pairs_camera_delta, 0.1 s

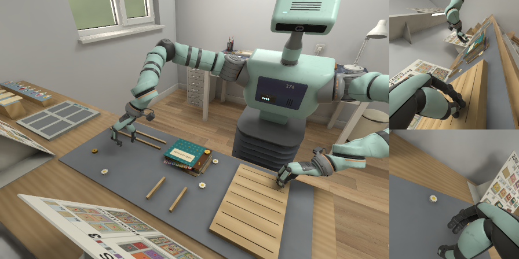R -255 44 704, 0 81 59, -93 21 -29, 31, tips 13 18 105, 20 61 106, 5 61 105. L 274 172 603, -42 76 49, 90 30 31, 0, tips 12 -44 102, 21 -40 103, 3 -35 102. Base. Camera 1345, 2 -81 -58

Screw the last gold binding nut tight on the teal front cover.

R: position x=-48 y=-1 z=+2 rotation rx=-0.2 ry=+2.6 rz=+2.4 grip=+1 thumb thumb_x=+0 thumb_y=+0 thumb_z=+0 index index_x=+0 index_y=+0 index_z=+0 middle middle_x=+0 middle_y=+0 middle_z=+0 | L: position x=-1 y=+3 z=+2 rotation rx=+0.2 ry=+0.1 rz=+0.0 thumb thumb_x=-3 thumb_y=+7 thumb_z=+2 index index_x=+1 index_y=-1 index_z=+0 middle middle_x=-2 middle_y=-7 middle_z=+5 | base forward=+0 left=+0 turn_left=+0.0
